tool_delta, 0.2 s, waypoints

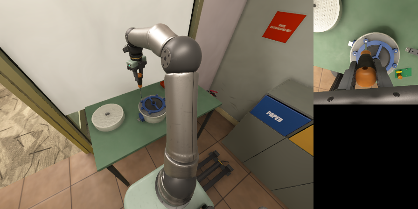R -109 401 601, 0 100 0, 59 0 80, 31. Base. Camera 723, 0 73 68, 100 0 0

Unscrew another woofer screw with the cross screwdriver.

R502499500500500556490
